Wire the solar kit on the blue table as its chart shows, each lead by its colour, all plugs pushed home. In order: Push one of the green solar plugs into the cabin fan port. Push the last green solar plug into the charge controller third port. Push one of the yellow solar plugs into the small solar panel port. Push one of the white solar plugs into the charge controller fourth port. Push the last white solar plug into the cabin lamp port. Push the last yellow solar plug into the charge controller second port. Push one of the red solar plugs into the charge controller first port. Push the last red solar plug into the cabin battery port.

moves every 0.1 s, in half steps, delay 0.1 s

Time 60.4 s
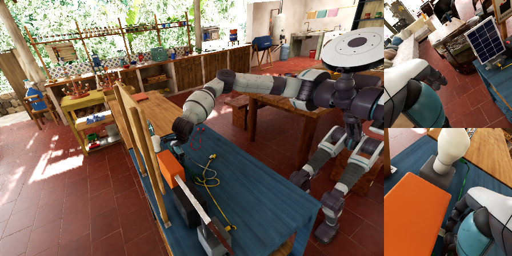C529 R463659446507598480459521589000t523545634i529564636m509556579e538575520 L601573318500600501588500548119t521514652i530370654m506370654e696601298

R483500487
hold
hold
hold
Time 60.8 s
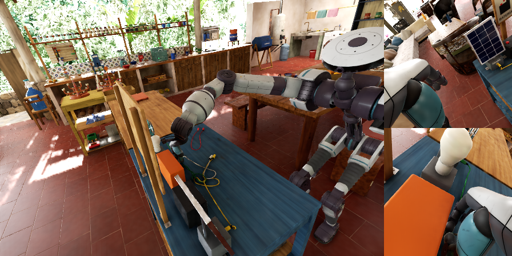C529 R462659445507598480459521589000t523546634i529564636m509556579e538576520 L602572319500600501588500548119t521514652i530370654m506370654e696601298

R494500497e502492498
R500500500t502504497i500497496m500499503
R504498500t501494500i498510499m500500507
R504496500t501486501i498519500m500498510
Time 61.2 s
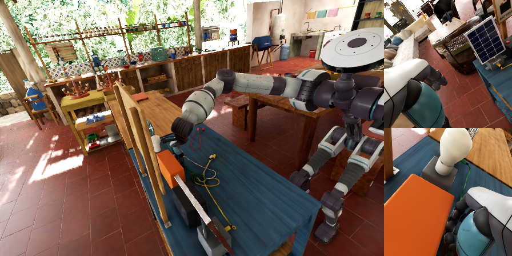C529 R462659445507598480459521589000t524545633i528567635m509555582e538574520 L601573318500600501588499548119t521514652i530370654m506370654e696601297

R504490502t500485502i497519500m499499510
R506484503i498511500
R514476505500510502500t500497499
R524472504502522502500m500500501
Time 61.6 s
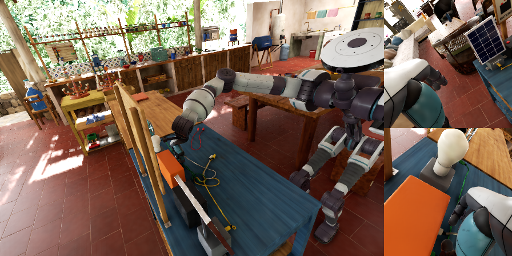C529 R464656446506598480461521590018t524531635i525585635m508554592e539573522 L601573318500600501588500548119t521514652i530370654m506370654e696601298

R538472503504538504500
R548478500504554504500
R552486500506564503500e500490478
R554492498508568501500e500494472
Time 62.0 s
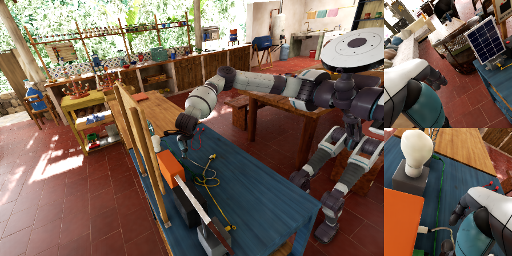C529 R472651447495598482495518598018t524531634i525585635m508554592e539570521 L601573318500600501588499548119t521514652i530370654m506370654e696601298

R554494498508568501500e498498470
R554498498508568501500e498504478
R554498498508570501500e496506478
R552502500510570499500e497512482
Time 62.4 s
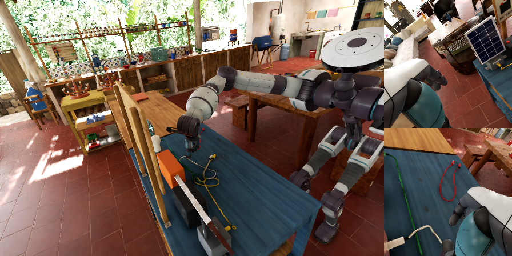C529 R483650447486599492542513590018t524531634i525585635m508554593e539570516 L601573318500600501588499548119t521514652i530370654m506370654e696601298

R552506500510570497500e497512484
R552512498508570495500
R550512498508570495500
R550514500508568495500
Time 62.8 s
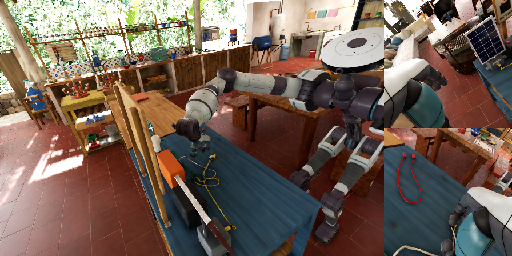C529 R494652447486599506581508558018t524531634i525585635m508554593e539573515 L601573318500600501588500548119t521514652i530370654m506370654e696601298

R550510500505566494500
R548508500503562494500e500508528
R536506501503548494500
R524502500502532496500
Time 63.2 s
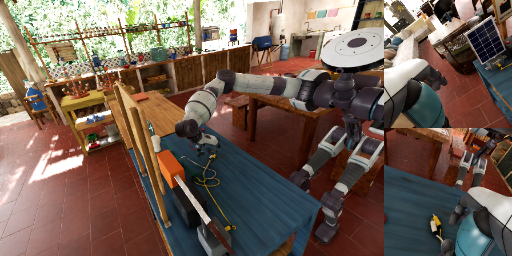C529 R504653448493599514598504520018t524531634i525585635m508554593e539574520 L601573318500600501588500548119t521514652i530370654m506370654e696601298

R512502501500516498500
R504500500500506498500
hold
hold
